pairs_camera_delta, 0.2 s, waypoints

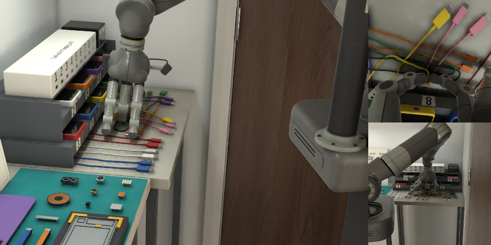R -153 -15 1442, -16 91 37, 3 38 -92, 2, tips 0 -17 158, 30 125 157, 0 8 160, -30 125 156. Base. Camera 1415, 4 -92 -39

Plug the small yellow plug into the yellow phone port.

position x=+3 y=-4 z=-1 rotation rx=-1.8 ry=+0.2 rz=+0.6 grip=-2 thumb thumb_x=+0 thumb_y=+2 thumb_z=-1 index index_x=+0 index_y=+0 index_z=+0 middle middle_x=+0 middle_y=-5 middle_z=-1 ring ring_x=+0 ring_y=+0 ring_z=+0 | base forward=+0 left=+0 turn_left=+0.0
